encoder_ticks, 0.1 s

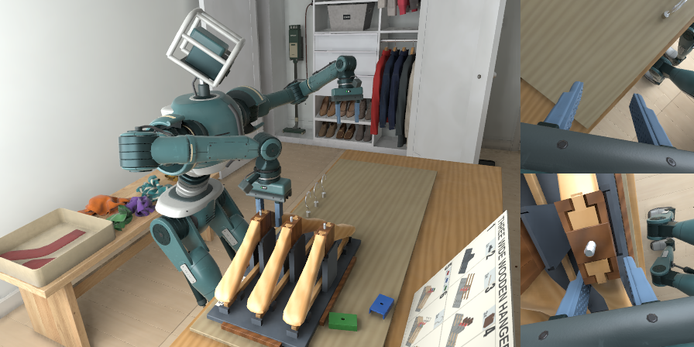R joints 127 58 -123 119 -74 80 144, 389 -255 134, 0 0 -100, -100 -1 0, 40. L joints 81 78 -53 103 104 -106 149, 402 386 233, 13 -22 -97, -87 -50 0, 58. Torso joints 345. Base. Camera 837 -1083 678, -45 80 -40, 88 47 -6
3487,2711,646,3402,1205,2962,3682,40,2971,2936,1450,3224,3227,843,3743,58,345,0,0,2048

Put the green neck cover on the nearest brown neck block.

3491,2711,649,3401,1209,2967,3681,40,2971,2936,1450,3224,3227,843,3743,58,345,0,0,2048
